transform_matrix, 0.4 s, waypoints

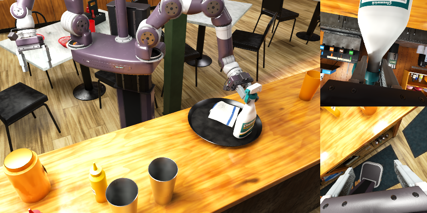R 339 -212 1263, 30 26 -92, 37 -92 -14, 94. L 130 675 1160, 72 61 -34, -65 76 0, 33. Camera 1067 582 1802, -74 -25 -62, -32 95 0
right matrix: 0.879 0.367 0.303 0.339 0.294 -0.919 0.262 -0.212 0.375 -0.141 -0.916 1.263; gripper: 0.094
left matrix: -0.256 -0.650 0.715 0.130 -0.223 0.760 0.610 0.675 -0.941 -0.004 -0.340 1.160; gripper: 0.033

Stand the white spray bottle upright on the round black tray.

right matrix: 0.880 0.367 0.303 0.339 0.294 -0.919 0.262 -0.213 0.375 -0.141 -0.916 1.263
left matrix: -0.252 -0.648 0.719 0.130 -0.221 0.762 0.609 0.674 -0.942 -0.005 -0.335 1.150; gripper: 0.000
